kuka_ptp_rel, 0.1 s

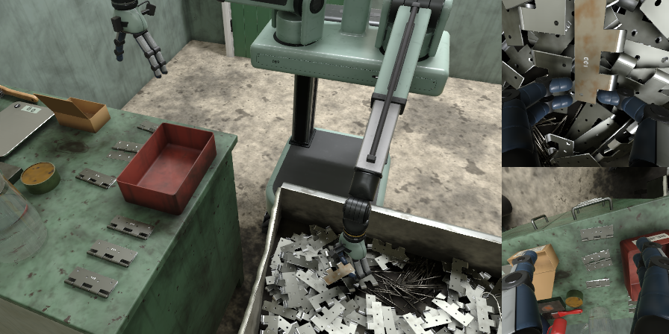R joints 35 111 134 0 -109 -114, 478 -474 561, 3 -2 -100, 21 98 -1, 126, tips 0 -75 146, 12 74 147, -12 74 147. L joints -3 54 172 -7 -47 56, 563 161 20, 14 8 -99, -65 -74 -15, 28, tips 0 23 128, 12 -23 131, -12 -23 131. Torso joints 502. Camera 1199 131 1054, -65 -28 -71, -35 93 -4

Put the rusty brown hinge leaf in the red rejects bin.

L: GRIP(21.0)
L: SET_thumb({thumb_x 0.0, thumb_y -2.4, thumb_z -1.0})
L: SET_index({index_x 0.0, index_y 1.6, index_z 0.0})
L: SET_middle({middle_x 0.0, middle_y 1.6, middle_z 0.0})
